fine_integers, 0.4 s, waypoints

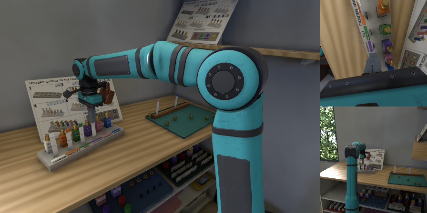R 634 373 132, 0 0 -100, 84 54 0, 0. Camera -93 339 488, 86 -34 -38, -35 -94 5
63353,37282,13197,-15091,-27517,17,0

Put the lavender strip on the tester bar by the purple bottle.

63342,37286,10034,-15146,-27615,-13,0
